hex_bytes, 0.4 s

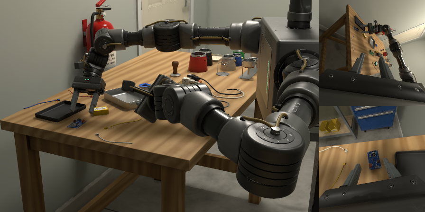R -281 586 1564, -21 70 -68, -95 0 30, 64. L -37 397 1147, -28 26 92, 56 -74 38, 40. Base. Camera 634, 0 35 94, 100 1 0

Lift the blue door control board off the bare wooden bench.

8008008008008008006B7854842BBB6236F3531A1C800800800
